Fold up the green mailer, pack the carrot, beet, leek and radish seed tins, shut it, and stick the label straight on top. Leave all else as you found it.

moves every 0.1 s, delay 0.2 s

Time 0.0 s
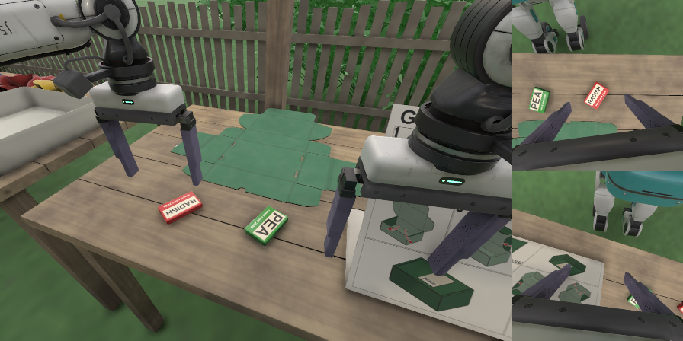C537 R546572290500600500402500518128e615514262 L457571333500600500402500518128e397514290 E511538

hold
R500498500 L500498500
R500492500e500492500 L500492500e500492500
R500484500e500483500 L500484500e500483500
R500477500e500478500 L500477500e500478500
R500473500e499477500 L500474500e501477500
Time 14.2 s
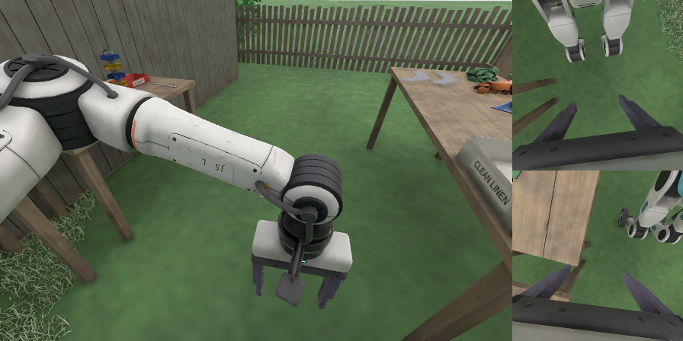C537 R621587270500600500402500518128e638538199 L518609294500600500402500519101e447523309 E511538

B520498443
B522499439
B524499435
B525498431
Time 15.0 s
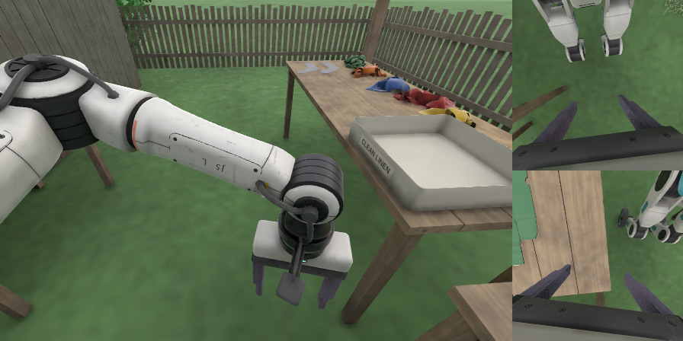C537 R621587270500600500402500518128e638538201 L518609293500600500402500519101e444524305 E511538

B529498418
B529498417
B530498417
B531497416
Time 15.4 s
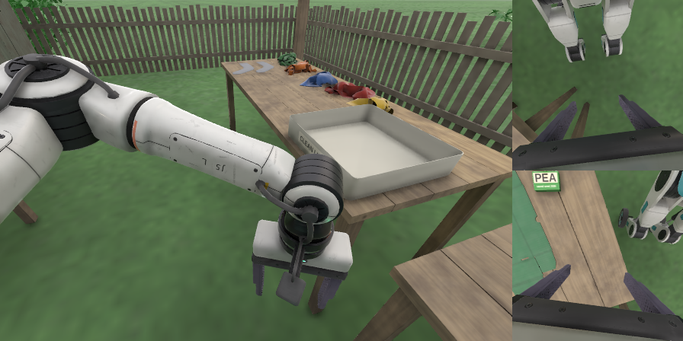C537 R621587270500600500402500518128e638538202 L518609293500600500402500519101e444524305 E511538

B530497416
B530498416
B530498417
L500500500 B529498419
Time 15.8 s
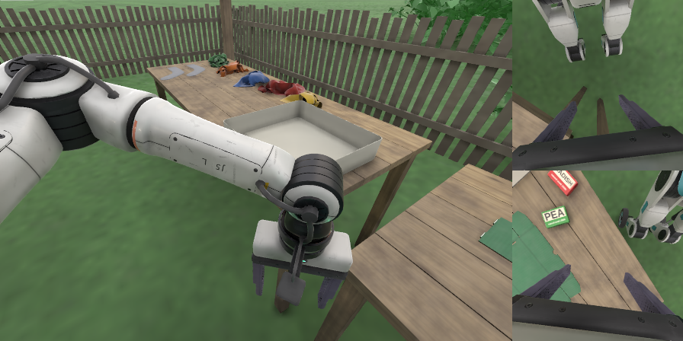C537 R621587270500600500402500518128e638538199 L518609293500600500402500519101e447524309 E511538

B528498421
B528498423
B527498425
B526498428
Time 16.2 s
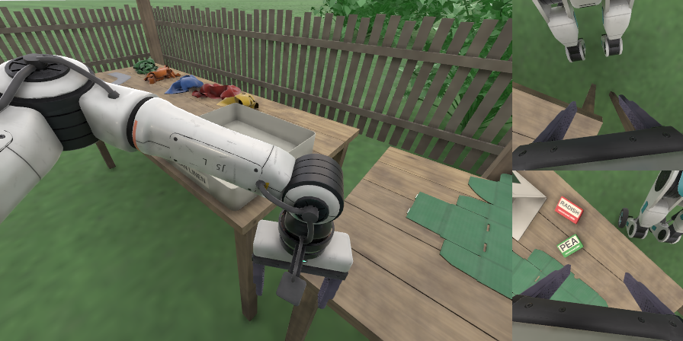C537 R621587270500600500402500518128e638538199 L518609293500600500402500519101e447524309 E511538

B525498431
B524499435
B522499439
B520499443
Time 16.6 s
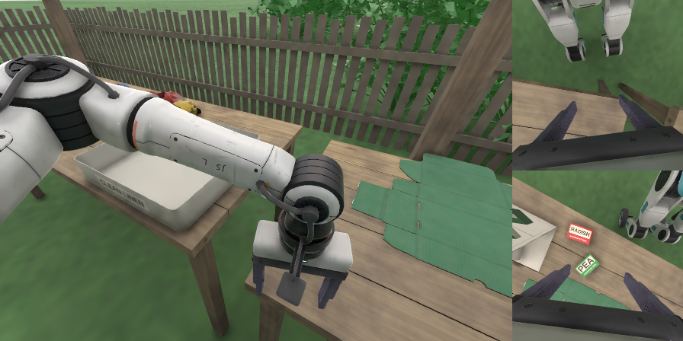C537 R621587270500600500402500518128e638538199 L518609293500600500402500519101e447524308 E511538

B519499447
B517499452
B515499458
B513500463
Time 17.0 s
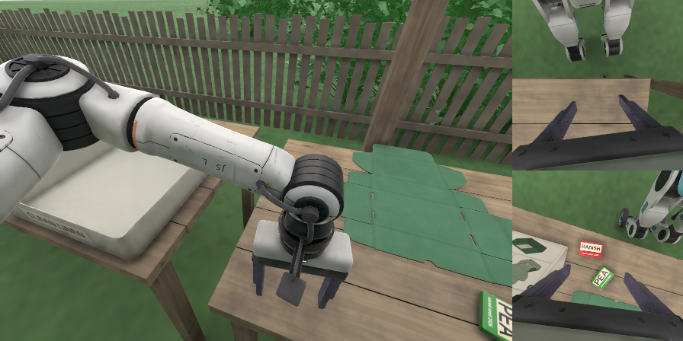C537 R621587269500600500402500518128e638538200 L518609293500600500402500519101e446523307 E511538

L499500500 B511500468
R499500501 B509500474
B508500480
B506500486
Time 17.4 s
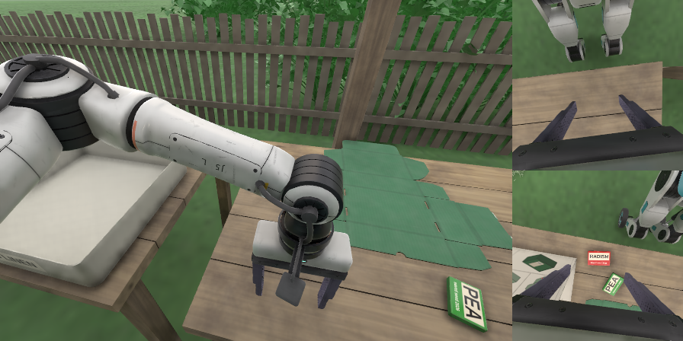C537 R621587270500600500402500518128e638538199 L518609294500600500402500519101e447523309 E511538

R500500501 B503500492
hold
hold
hold
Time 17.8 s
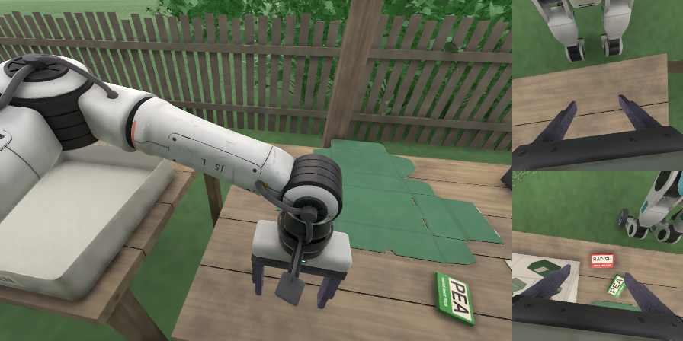C537 R621587270500600500402500518128e638538199 L518609294500600500402500519101e447524309 E511538

hold
E497504
E484521
E468544
E457558
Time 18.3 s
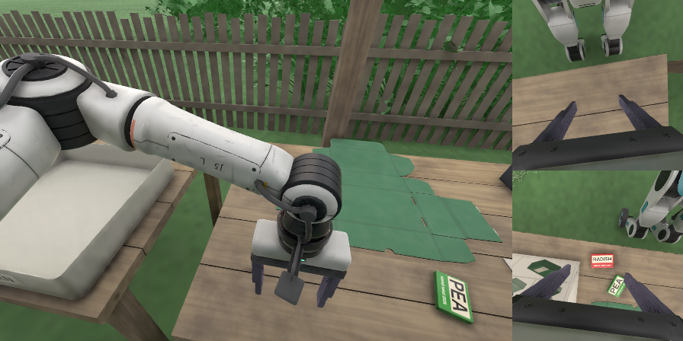C539 R620586272500600500401500516128e639538202 L517609294500600500401500517101e446523308 E510539

E462552
hold
hold
hold
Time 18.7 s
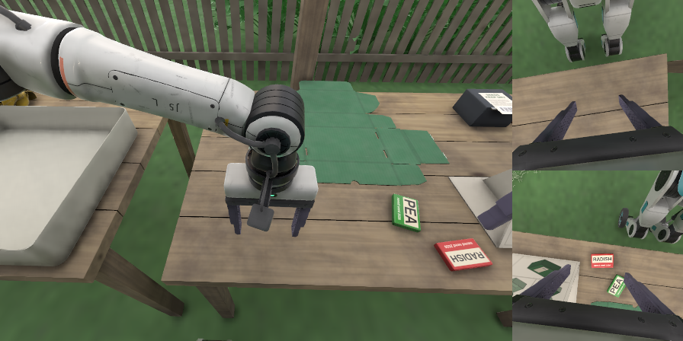C551 R611581293500600500400500500128e641533227 L506604298500600500400500501101e433518300 E500552

hold
hold
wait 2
R489499520505502499500 L502501525506500500487
R477499540510504498500 L503501550513500500475
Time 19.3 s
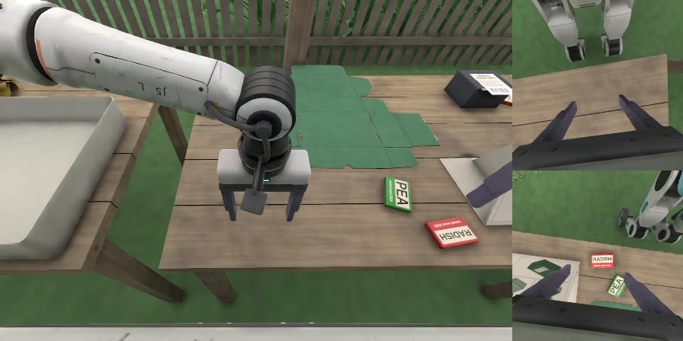C552 R610581295500600501400500500128e641533228 L505604300500600501400500500101e433518300 E500553

R472499548511505498500 L503502559515500500500
R474499548511505498496 L503502559515500500462
R477500549512505498500 L504501559515500500500
R480502550513505498485 L504501559516500499468
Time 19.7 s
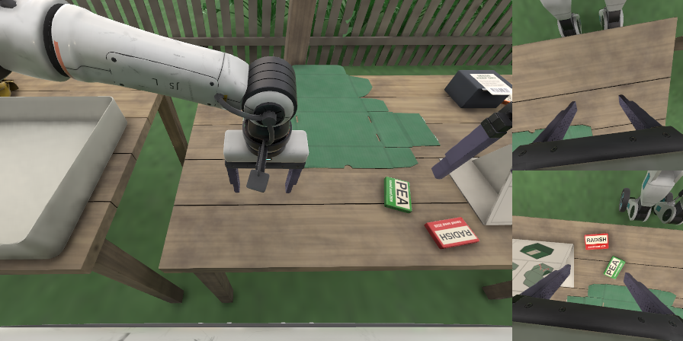C552 R600580313504599515400503507128e639530243 L507604322500598520400500500082e435518300 E500553

R487505552514505497500e490496528 L504501559516501499500
R494508553514505497484 L503501558516501500487
R501511553514505498500 L504501558516500500500
R507514552513505498481 L504502558516500499488e516508502
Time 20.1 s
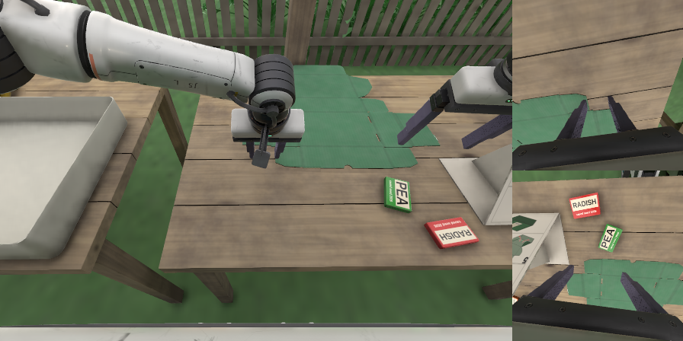C552 R594583336510594533401505515097e634529256 L508605348500591542400500500037e439520301 E500553

R513516550513505497500 L504502558515500499500
R517517548513505497480 L504501558515500499487
R520517547513505498500 L504501558516501500500
R521518547513505498480 L504501558516501500488
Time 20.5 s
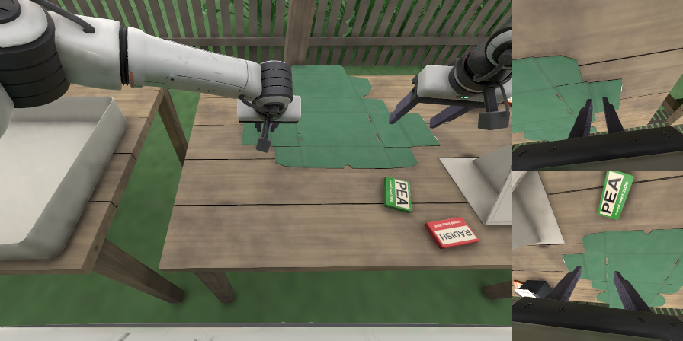C552 R598589358516586549403505524059e631532264 L509605373500580561400500500012e447525301 E500553

R522519547512505497500 L504502557516500499500
R522518546512505497480e488509517 L504502553514500499500
R522518546512505497500 L502501533509500500500
R522517546512505497481
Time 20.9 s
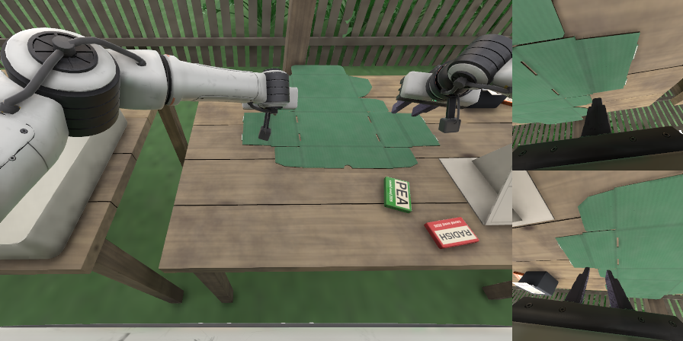C552 R607598381524574563406503533019e626536271 L511606399500563577400500500000e457535301 E500553

R521517545512505497500 L501499501
R520516541511504497500
R513511525507502498500
R506503508
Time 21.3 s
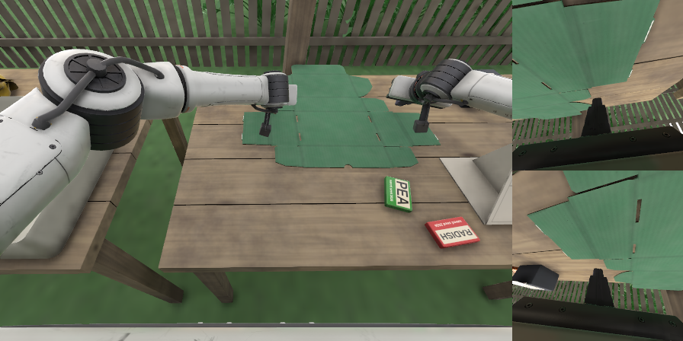C552 R615606399530563571408500539000e616543281 L511605400500562579400500500000e459537300 E500553

hold
hold
hold
hold
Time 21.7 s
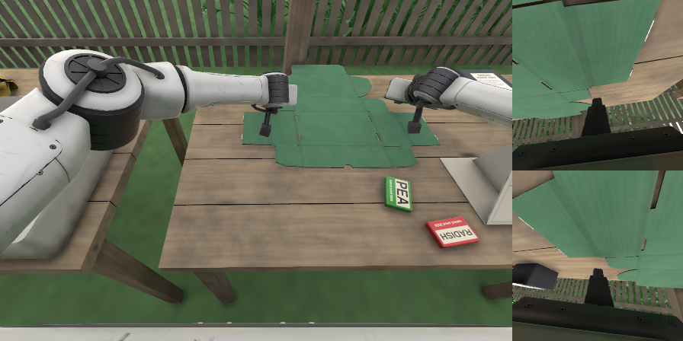C552 R616605400531562572408500539000e615544282 L511605400500562579400500500000e459537300 E500553

R501500500
hold
R501501501
hold
R500500500
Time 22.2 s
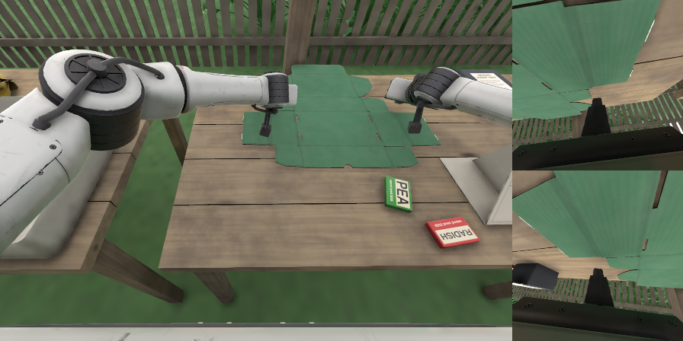C552 R616606400531562572408500539000e615544282 L511605400500562579400500500000e459537300 E500553

hold
R501504500 L500505500
R501513500 L501513499
R500518500 L501518499
R500516500 L500516500
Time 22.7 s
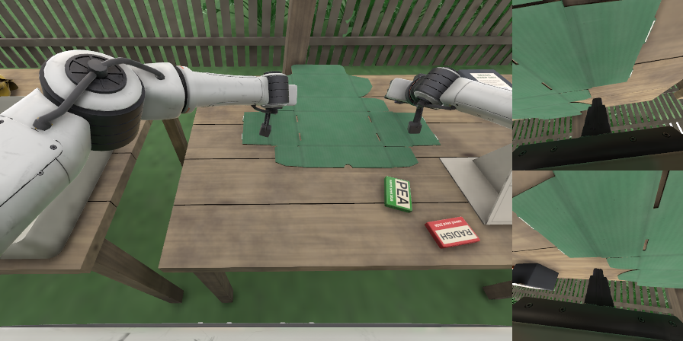C552 R616608400531562572408500539000e615545282 L511608400500562579400500500000e460539300 E500553

R492510498500500501500 L496510498
R480505494498500501500 L490504493498500500500
R469506493495498502500 L482505492495500500500
R465506494494495503500 L474505493494499500500
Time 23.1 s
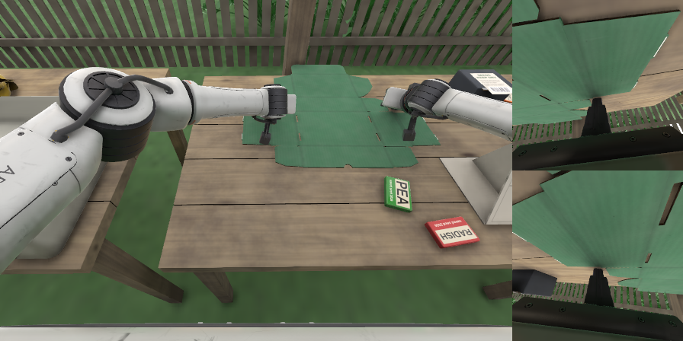C552 R615612400531561573408500540000e614547283 L510612400500561579400500501000e458540300 E500553

R464506495494493503500 L468505495493499501500
R462506496494492503500 L465505497493499501500
R458506497494492503500 L461505497493499501500
R455506497493492502500 L459505497493499501500
